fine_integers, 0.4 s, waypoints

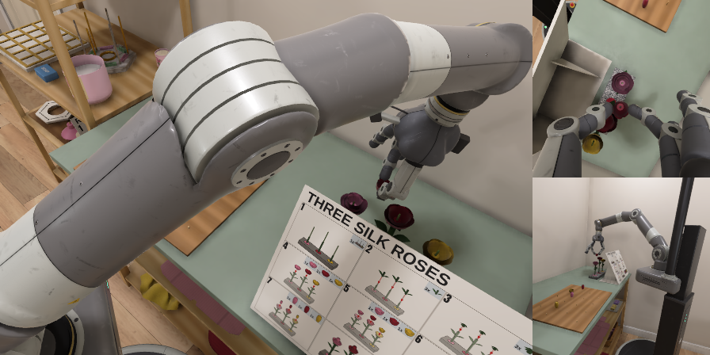R 691 51 243, -15 15 -98, 65 76 2, 24, tips 0 -26 175, 30 99 175, 0 22 177, -30 95 176. Camera 268 -271 764, 31 60 -74, 91 -42 3
69103,5106,24260,-10154,-27647,-1369,2440,0,-2612,17546,3034,9920,17482,0,2158,17740,-3034,9501,17593

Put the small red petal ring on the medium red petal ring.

70116,8,23847,-10167,-27649,-1311,961,0,-1874,17344,3034,9882,17501,0,1047,17396,-3034,9478,17602
